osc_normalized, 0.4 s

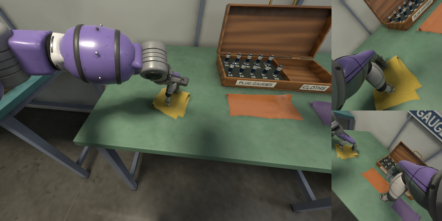R 449 -326 250, 0 1 -100, 95 31 1, 46, tips 15 16 124, 21 78 125, 4 78 125, -12 77 122. L 571 46 28, -1 0 -100, -97 24 1, 60, tips 15 -9 125, 21 -84 125, 4 -84 125, -12 -85 121. Base. Head 9 49. Camera 183 12 388, 65 10 -75, 15 -99 0

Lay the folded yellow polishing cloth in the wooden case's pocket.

[0.000, 0.000, 0.000, 0.000, 0.000, 0.000, 0.02, 0.000, 0.000, 0.000, 0.000, 0.000, 0.000, 0.000, 0.000, 0.000, 0.000, 0.000, 0.000, 0.000, 0.000, -0.018, 0.000, 0.000, 0.000, -0.26, 0.000, 0.000, 0.000, 0.000, 0.000, 0.000, 0.000, 0.000, 0.000, 0.000, 0.000, 0.000, 0.000, 0.000, 0.000, 0.000, 0.000]
